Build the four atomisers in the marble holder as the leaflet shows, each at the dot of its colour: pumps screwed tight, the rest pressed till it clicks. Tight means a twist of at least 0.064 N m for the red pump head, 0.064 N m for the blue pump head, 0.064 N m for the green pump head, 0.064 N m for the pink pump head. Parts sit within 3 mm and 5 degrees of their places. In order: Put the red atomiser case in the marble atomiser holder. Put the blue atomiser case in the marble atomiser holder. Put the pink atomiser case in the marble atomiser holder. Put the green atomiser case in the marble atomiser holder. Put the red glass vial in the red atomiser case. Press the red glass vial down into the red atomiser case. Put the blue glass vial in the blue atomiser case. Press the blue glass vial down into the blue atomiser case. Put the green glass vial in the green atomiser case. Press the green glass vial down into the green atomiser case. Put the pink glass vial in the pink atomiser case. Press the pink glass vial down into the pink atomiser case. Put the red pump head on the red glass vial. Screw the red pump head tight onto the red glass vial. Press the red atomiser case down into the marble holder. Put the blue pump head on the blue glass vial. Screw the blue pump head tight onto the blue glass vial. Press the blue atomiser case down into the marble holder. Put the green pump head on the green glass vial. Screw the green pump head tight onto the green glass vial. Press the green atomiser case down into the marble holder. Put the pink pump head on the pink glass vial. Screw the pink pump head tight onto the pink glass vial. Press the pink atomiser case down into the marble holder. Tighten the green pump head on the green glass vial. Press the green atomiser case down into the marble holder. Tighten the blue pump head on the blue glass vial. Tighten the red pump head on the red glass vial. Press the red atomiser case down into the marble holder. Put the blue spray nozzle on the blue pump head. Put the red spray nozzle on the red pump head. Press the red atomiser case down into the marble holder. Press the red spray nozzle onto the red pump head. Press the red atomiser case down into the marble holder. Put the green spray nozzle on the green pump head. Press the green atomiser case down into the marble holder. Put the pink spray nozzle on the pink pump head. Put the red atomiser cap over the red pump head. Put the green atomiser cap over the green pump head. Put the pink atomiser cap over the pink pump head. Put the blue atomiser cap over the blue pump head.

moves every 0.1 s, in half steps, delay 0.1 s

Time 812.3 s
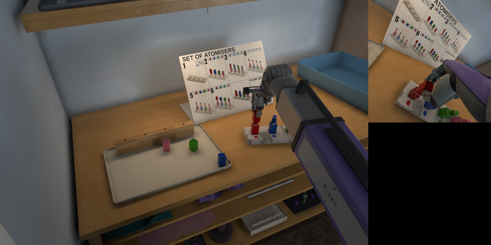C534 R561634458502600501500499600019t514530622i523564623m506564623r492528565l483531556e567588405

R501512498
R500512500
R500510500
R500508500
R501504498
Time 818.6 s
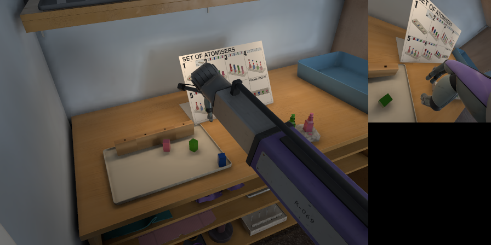C534 R517628447501600501545498589036t514522621i524573623m506573623r491531578l482532570e522582398

R416574480499532502500
R440578484499528502500
R467566490499522502500
R488544497498514501500
R498522499
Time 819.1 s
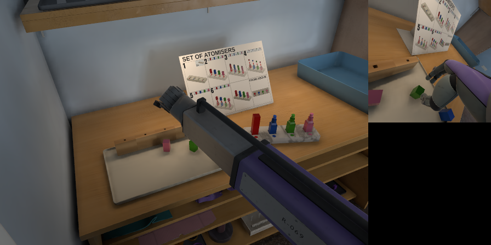C534 R501644443500600501565499576036t514522621i524573623m506573623r491531578l482532570e501596398

R501504498500502500500
R502498499
hold
hold
hold
R502496499
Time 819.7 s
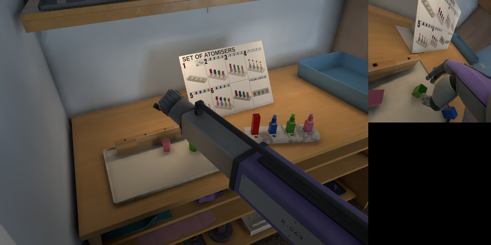C534 R501646443500600501566499575036t514522621i524573623m506573623r491531578l482532570e500598398

hold
hold
R502498501
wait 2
R501512498499498502500
R501524498
R501530498
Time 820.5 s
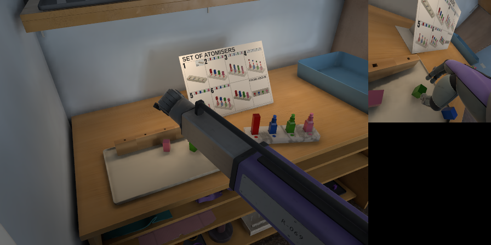C534 R501647443500600501566499575036t514522621i524573623m506573623r491531578l482532570e500599399

R501528498
R502524499
R502516501
R502508501
hold
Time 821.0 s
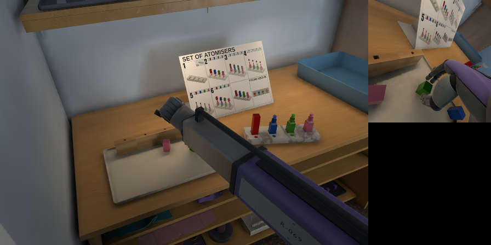C534 R501653443500600500565500576036t514522621i524573623m506573623r491531578l482532570e500604398

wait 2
Rt501502500i500497500m500497500
Rt501504500i500495500m500496500
Rm500496500
Rt500503500i500495500m500496500
Rt500503501i500495500m500496500
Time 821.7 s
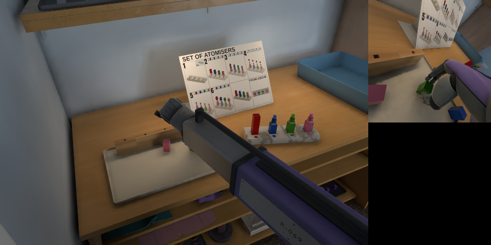C534 R501654443500600500565500576029t515525621i524569623m506570623r491531578l482532570e500605398

Ri500495500m500496500
Rt500503500i500495499m500496500
Ri500498500m500496500
Rt500500499i499500500m500496500
Rt500505499i500499500m500499500
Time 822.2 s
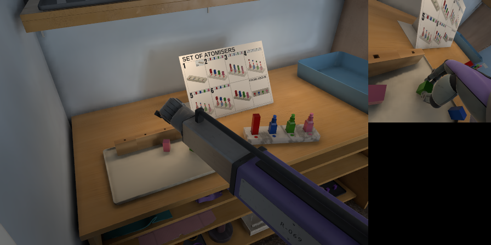C534 R501654443500600500565500576022t515527622i524564623m506565623r491531578l482532570e500605398

Rt501514496i499494499m500496498r500499496l501500498
Rt502522492i499490497m500492496l502499496
Rt502523492i498488497m500489495r500499496
Ri498487497m499488495r500499496l502499496
Rr500499496l501499496
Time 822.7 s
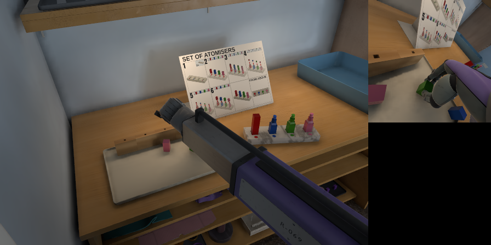C534 R501654443500600500565500576019t515530621i524563623m507564623r491531575l483531567e500605398

Rr500499496l501499496
Ri499489497r500499496l501499496
R502494499t503523491r500499496l501500497
R502476499498498499500
R504452499498496499500r500499496l500500498
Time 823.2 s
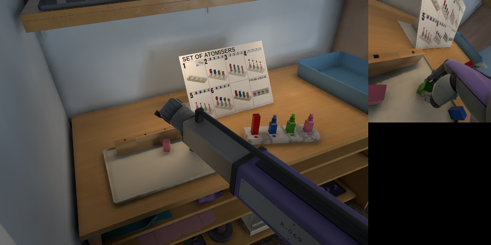C534 R501654443500600500565500576019t515529622i524562623m506563622r492529570l484530560e500604398

R518422503500490500500
R536404504500482500500r500500496l500501498
R562400508500478500500
R580408511500478500500
R596424514500478500500r500500497
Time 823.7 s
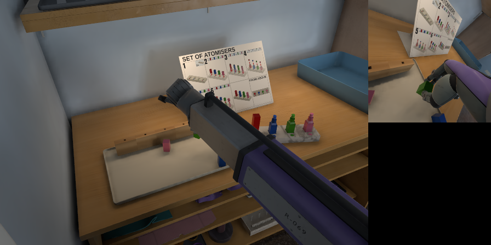C534 R507636444500600499557500582019t515529622i524562623m506563622r492528566l483531557e508589398

R604436514502478501500
R614450515500478500500
R618460516500478500500
R620472518500478500500
R620482517502478499500
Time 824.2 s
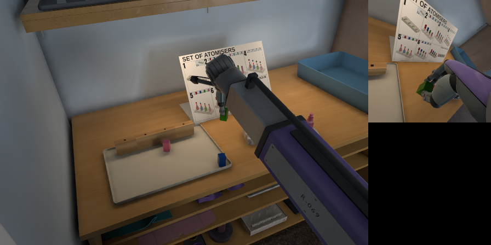C534 R529622447500600499542501591019t515529622i524562623m506563622r492528565l483531557e533577399

R624490518502478499500
R622496517500478500500
R624498518500478500500
R622498517500478500500
R624500518502478499500
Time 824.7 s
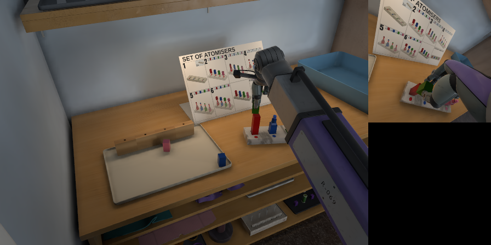C534 R561619453500600499523501597019t515529622i524562623m506563622r492528565l483531557e562576401

R622506517501478498500
R620514517501478498500
R610520516500478500500
R584526512502484501500
R555528506500488500500
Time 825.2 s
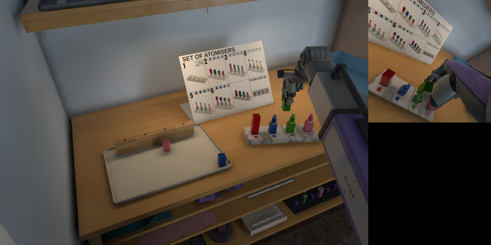C534 R590622457500600499504501600019t515529622i524562623m506563622r492528565l483531557e590578405

R525520501
hold
hold
hold
hold
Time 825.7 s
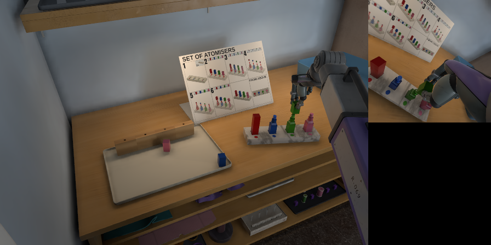C534 R597626458500600499498501600019t515529622i524562623m506563622r492528565l483531557e598581407

hold
R498498499t504523492i498489497
hold
hold
hold
R498500499502498501500
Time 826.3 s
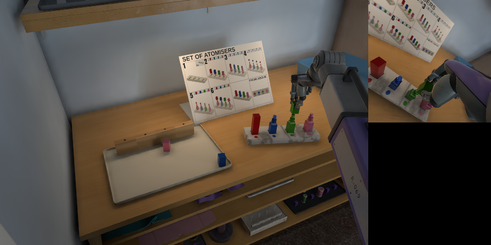C534 R597626458500600499498501600019t516529622i523563623m506563622r492528565l483531557e597581407

R498502499501494504500
R499504498501494504500
R501508498
R501510498
R500512500
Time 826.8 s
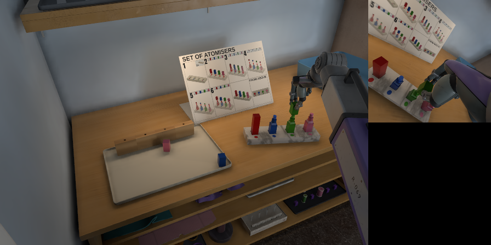C534 R597627458498600500495500600019t516530622i523563623m506563622r492528565l483531557e599582406

R501512498
R501512498
R501510498
R500510500
R500512500
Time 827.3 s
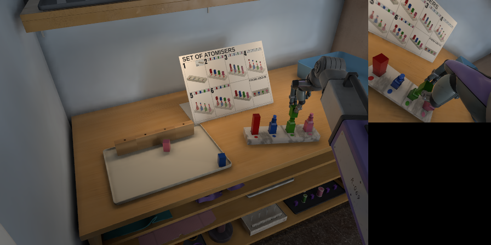C534 R597630458498600500495500600019t516530622i523563623m506563622r492528565l483531557e599585406

R498512499t502522492i498487497m500490496
R499512498
R499510498
R501510498
R500510500
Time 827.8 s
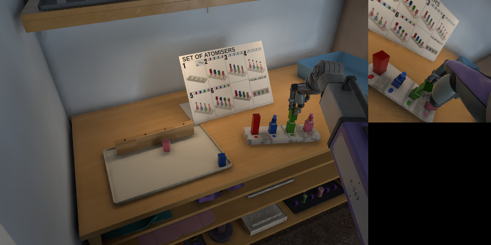C534 R596633458498600500495500600019t515529622i523562623m506563622r492528565l483531557e599588406

R500512500
R500512500
R501512498
R501510498
R501508498
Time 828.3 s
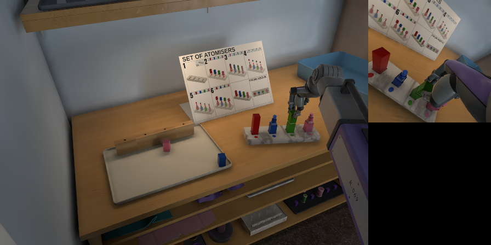C534 R597637458498600500495500600019t515529622i523562623m506563622r492528565l483531557e599590406

R500504500t502523491i499489497
R500502500
R498504499
hold
R500498500
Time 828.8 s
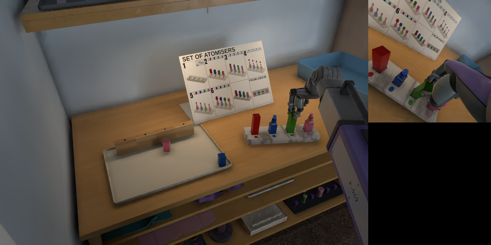C534 R597638458498600500495500600019t515529622i523562623m506563622r492528565l483531557e599591406

hold
hold
hold
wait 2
R499500498
R499502498
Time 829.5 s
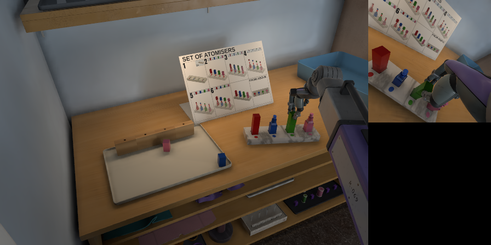C534 R597638458498600500495500600019t515529622i523562623m506563622r492528565l483531557e599591406

R499504498
R501506498
R501508498
R500510500
R500510500
R500512500
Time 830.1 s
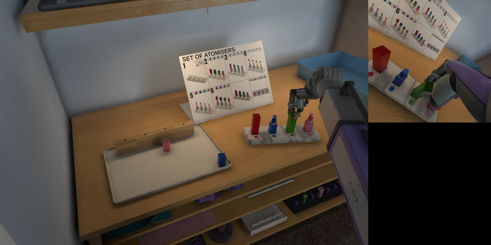C534 R597638458498600500495500600018t515529622i523562623m506563622r492528565l483531557e599592406

hold
R500514500
R500500500
hold
hold
hold
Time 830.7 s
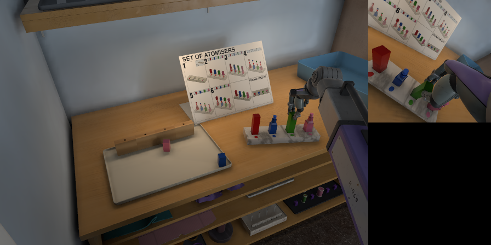C534 R597638458498600500495500600019t515529622i523562623m506563622r492528565l483531557e599592406

hold
hold
R499498498
R499496498
R501494498
hold
hold
hold
hold
R501498498
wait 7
Rt503516495i499492498m500493497
Rt501505499i500498500m500498500r500500499
Rt500499500i500501500m500501500r500500501
Rr499500500
Ri500501500m500501499r500500499
Rt500499500r500500499
Rt500497500i500503500m500503500
Rt500493499i499509499m500507500r500500503l500500502
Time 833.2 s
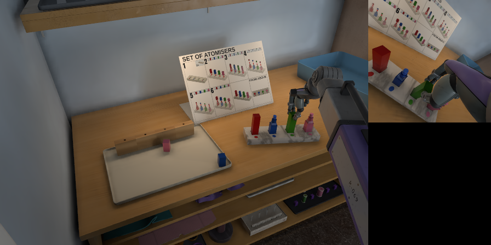C534 R597638458498600500495500600023t515527622i524565623m506565622r492528565l483531557e599591406

Rt500494500i500510500r500500505l499500509
Rt500497500i500506499m500505500r499502509l499500506
Rl500501509
Rt500501500i500499500r500501503l500501506
R500494500r500501504l500501506
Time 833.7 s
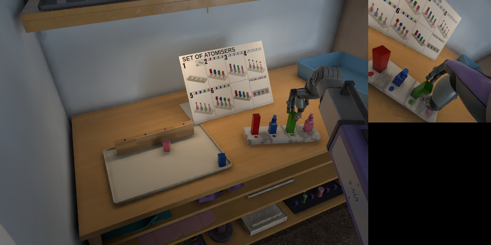C534 R597638458498600500495500600037t515521622i523574623m506573623r492530573l482531564e599591406

R498474499r500501503
R490452499
R460442494l500501502
R426444491500502500500
R397460489500504500500
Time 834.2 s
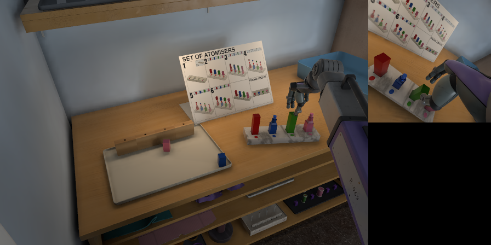C534 R594631458498600500495500600036t515522622i523573623m506573623r492531578l482532570e597585406

R385474487500504500500
R379490487500504500500
R377496487500504500500
R377498487500504500500
R377498487500504500500
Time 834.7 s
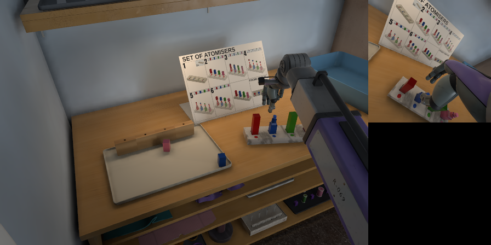C534 R567625455499600500499500600036t515522622i523573623m506573623r492531578l482532570e573581403

R379498487500504500500
R379498485500504500500
R379500485499504502500
R379500485499504502500
R381502488
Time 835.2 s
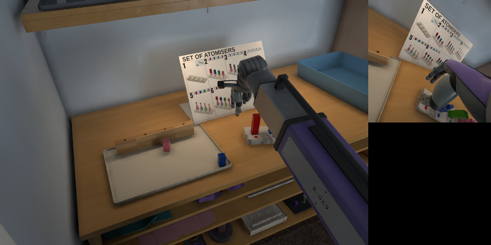C534 R538625451499600500503500600036t515522622i523573623m506573623r492531578l482532570e548581400

R379506487500504500500
R381510488500504500500
R381514486500504500500
R383518486500504500500
R383524486
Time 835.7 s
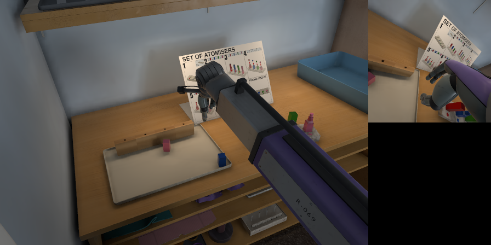C534 R508627448500600500506500600036t515522622i523573623m506573623r492531578l482532570e522582398

R385530487500504500500
R387540488499504502500
R399554489499504502500
R419564491500504500500
R452562494
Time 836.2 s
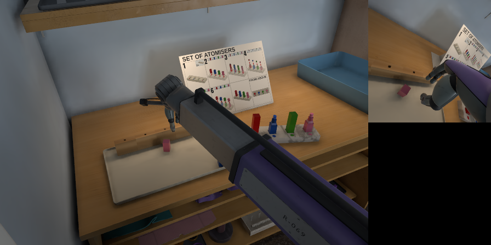C534 R481636445500600500510500600036t515522622i523573623m506573623r492531578l482532570e497589397

R480550496
R499528498
hold
hold
hold
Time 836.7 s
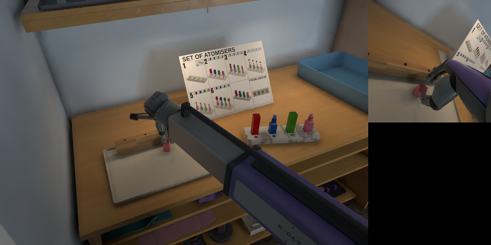C534 R474646444501600500511500599036t515522622i523573623m506573623r492531578l482532570e491598396

hold
hold
R504496501
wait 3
R501510498
R501524498501502502500
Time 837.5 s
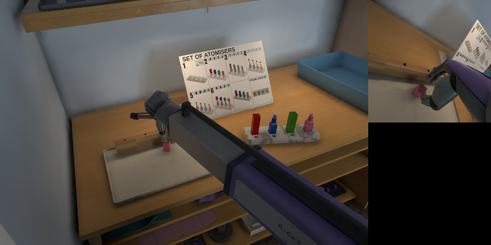C534 R475646444500600500511500599036t515522622i523573623m506573623r492531578l482532570e491598397

R501530498
R502528499
R502522499
R502516499
R502508499
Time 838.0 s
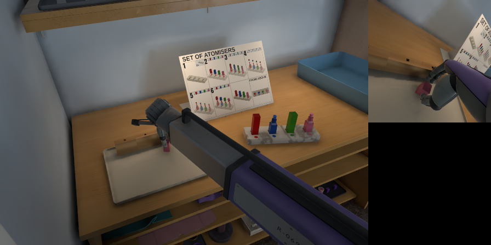C534 R475652444499600500512500599036t515522622i523573623m506573623r492531578l482532570e491603396

hold
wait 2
Rt500504500i500496500m500497500
Rt500505500i500495500m500496500
Rt500505500i500495500m500496500
Rt500504500i500494500m500496500
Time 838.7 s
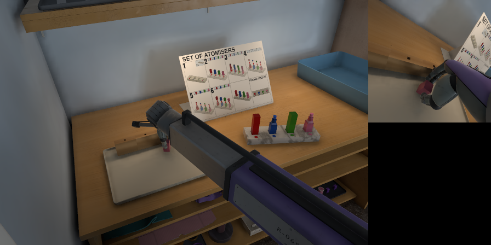C534 R475654444499600500512500599031t515525622i523570623m506571623r492531578l482532570e491604396

Rt500504500i500495500m500496500
Rt500504500i500494499m500496500
Rt500499500i500498500m500496500
Rt500499500m500496500
Rt500505499i500498500m500499500
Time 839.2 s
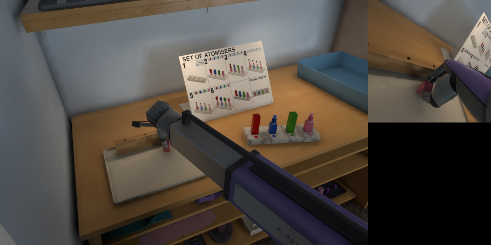C534 R475654444499600500512500599022t515528622i524564623m506565623r492531578l482532570e491604396

Rt501516495i499493498m500496498r500499497l501499498
Rt502523492i499490498m500493497r500499496l502499496
Rt503524491i498488497m499490496r500499496
Ri498487497m499489496r500499496l502499496
Rt503522492r500499496l501499496
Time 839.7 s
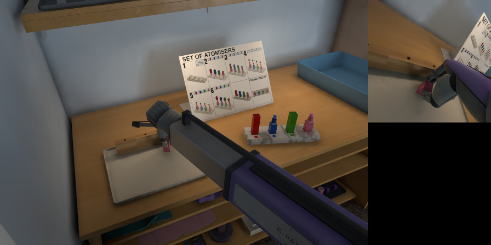C534 R475654444499600500512500599019t515530622i524564623m507565623r492531576l482531568e491604396

Rr500499496l501499496
Rr500499496l501499496
Rr500499496l501500496
R502494501r500499496
R502476501r500499496
